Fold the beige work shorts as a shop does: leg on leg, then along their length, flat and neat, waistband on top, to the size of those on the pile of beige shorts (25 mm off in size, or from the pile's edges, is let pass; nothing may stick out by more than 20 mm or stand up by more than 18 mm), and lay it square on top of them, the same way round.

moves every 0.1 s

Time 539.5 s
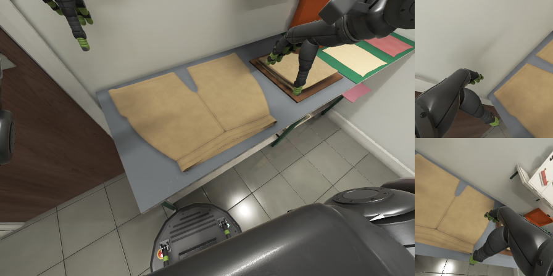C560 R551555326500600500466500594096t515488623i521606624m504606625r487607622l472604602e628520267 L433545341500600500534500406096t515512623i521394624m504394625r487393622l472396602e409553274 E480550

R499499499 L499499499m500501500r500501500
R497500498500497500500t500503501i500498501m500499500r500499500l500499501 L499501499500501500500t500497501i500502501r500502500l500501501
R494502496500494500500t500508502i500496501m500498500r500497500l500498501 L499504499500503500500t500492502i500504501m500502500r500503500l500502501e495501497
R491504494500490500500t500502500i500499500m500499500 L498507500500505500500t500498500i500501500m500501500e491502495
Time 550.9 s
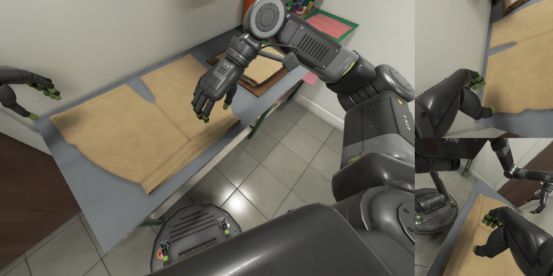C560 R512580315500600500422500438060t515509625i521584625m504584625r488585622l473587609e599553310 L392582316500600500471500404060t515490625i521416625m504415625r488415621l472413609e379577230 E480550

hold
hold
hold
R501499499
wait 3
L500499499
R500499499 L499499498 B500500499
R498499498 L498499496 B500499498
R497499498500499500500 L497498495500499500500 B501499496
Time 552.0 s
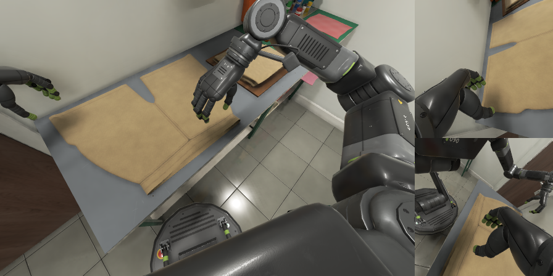C560 R511580315500600500422500438060t515509625i521584625m504584625r488585622l473587609e599553310 L392582315500600500471500404060t515490625i521416625m504415625r488415621l472413609e379577229 E480550

R496499498 L496498493 B501499495
R494499498500498500500 L494499492500498500500 B501498494
R492499497 L492499490 B501497493
R492499497500498500500 L492498489500498500500 B502497492
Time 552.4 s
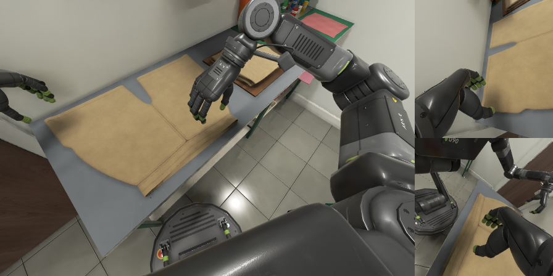C560 R509580314500600500423500436060t515509625i521584625m504584625r488585622l473587609e596553312 L390582312500600500473500404060t515490625i521416625m504415625r488415621l472413609e378576226 E480550

R492499497500498500500 L492499488500498500500 B502498491
R490499496500498500500 L490499487500498500500 B502497490
R488499495500498500500 L489499485500498500500 B502497489
R488499495501497500500 L488498484500497500500 B503496488
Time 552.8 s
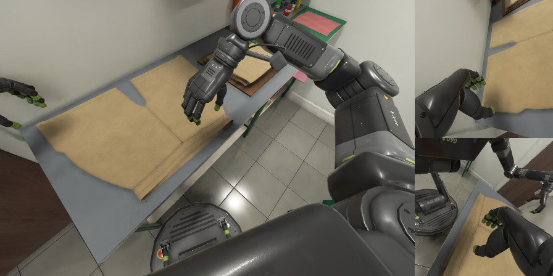C560 R505580313500600500425500434060t515509625i521584625m504584625r488585622l473587609e592553314 L386582307500600500476500403060t515490625i521416625m504415625r488415621l472413609e376576220 E480550

R487499495501497500500 L488499482500497500500 B503496486
R487500495500497500500 L487499482500497500500 B503496486
R486499494500497500500e486498507 L487499480500497500500 B503496485
R485499493500496501500e484497507 L486498479500496500500 B503495485
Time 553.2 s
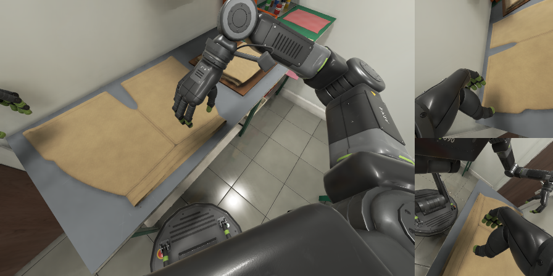C560 R499580311501600500428500431060t515509625i521584625m504584625r488585622l473587609e586553317 L380582300500600500480500402060t515490625i521416625m504415625r488415621l472413609e374575212 E480550

R485499493500496501500 L486499479500496500500 B503495485
R484499493500496500500 L486498478500496501500 B503495484
R484499492500497500500 L486499477500496500500 B503495483
R484499492500497500500 L486499476500496500500 B503495483
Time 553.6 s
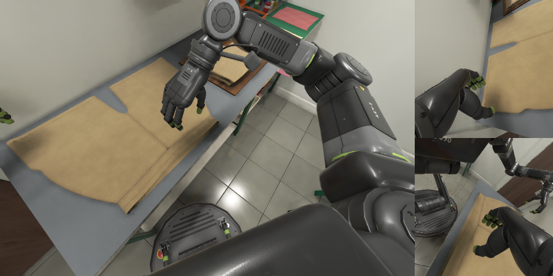C560 R492579308500600500432500427060t515509625i521584625m504584625r488585622l473587609e579553319 L374582292500600500486500401060t515490625i521416625m504415625r488415621l472413609e373572201 E480550

R484499492500496500500 L486499475499496500500 B503495483
R484499492500496500500 L487498476499497500500 B503495483
R484499491500496501500 L487498476500497500500 B504495483
R485499491500496501500 L488498476500496500500 B504495482
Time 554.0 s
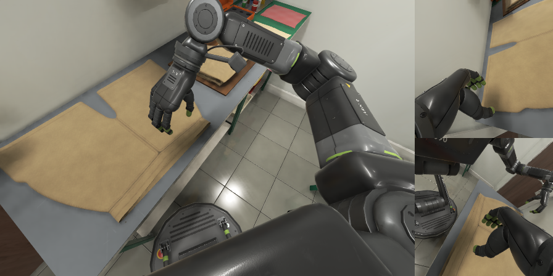C560 R486579305500600500436500424060t515509625i521584625m504584625r488585622l473587609e572553322 L368582282501600500491500400060t515490625i521416625m504415625r488415621l472413609e373568190 E480550

R485500491500496500500 L488499476500496500500 B503495483
R485499491500496500500 L489499476500496500500 B503495483
R485499490500497500500 L489499475500497500500 B503495484
R486499491500497501500e484496502 L489499477499497501500 B503495484
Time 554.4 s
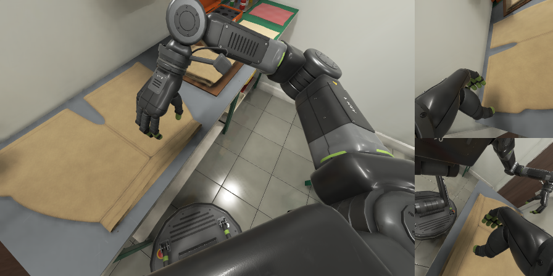C560 R479579301501600500440500420060t515509625i521584625m504584625r488585622l473587609e564553323 L363582272501600501496501400060t515490625i521416625m504415625r488415621l472413609e376572183 E480550

R487499491500497501500 L490499477499497501500 B503495485
R488498492500496500500 L491498478499496500500 B503495485
R488499492500497500500 L492498479500497500500 B503496486
R488499492501497500500 L492498480500497500500 B503496487
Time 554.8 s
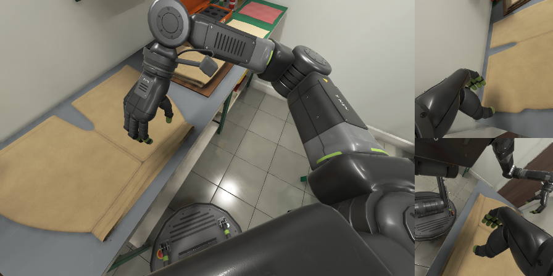C560 R473579298500600500443500418060t515509625i521584625m504584625r488585622l473587609e558552323 L359582264500600500501500400060t515490625i521416625m504415625r488415621l472413609e379578181 E480550

R489499492501497500500 L493499481499497500500 B503496488
R491499492500497500500 L494499482499497500500 B502497488
R492499493 L495499484 B502497489
R493499493500498501500 L495499485500498500500 B502497491
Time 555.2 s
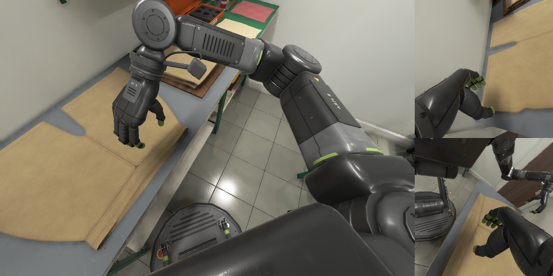C559 R469580295501600500446500416060t515509625i521584625m504584625r488585622l473587609e553552323 L356582257501600500504500400060t515490625i521416625m504415625r488415621l472413609e381582179 E480550

R494499494500498501500 L496498487 B502497492
R495499495500498500500 L497498488500498501500 B501498492
R495499496 L497498490 B501498493
R496499496500499500500 L498499492500499500500 B501499495
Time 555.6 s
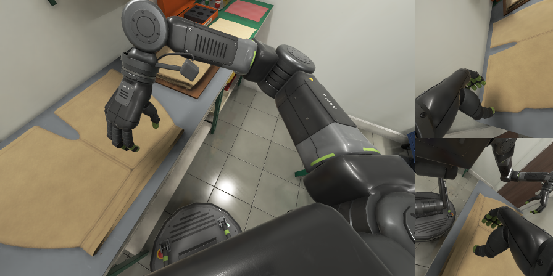C559 R466579293500600500449500414060t515509625i521584625m504584625r488585622l473587609e549552323 L354582252500600500507500400060t515490625i521416625m504415625r488415621l472413609e383584178 E480550

R498499497 L499499494 B501499497
R499499498 L500499496 B500499498
L501498497
R501499499
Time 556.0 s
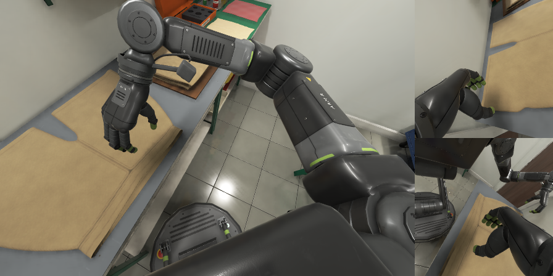C560 R465579293500600500449500414060t515509625i521584625m504584625r488585622l473587609e548552323 L354582250500600500507500400060t515490625i521416625m504415625r488415621l472413609e383584177 E480550

hold
hold
hold
hold
E503500
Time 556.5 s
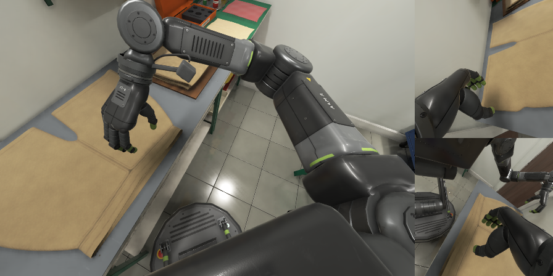C559 R465580293500600500449500414060t515509625i521584625m504584625r488585622l473587609e548552323 L354582250500600500507500400060t515490625i521416625m504415625r488415621l472413609e383584177 E480550

E520500
E550501
E584502
E612503
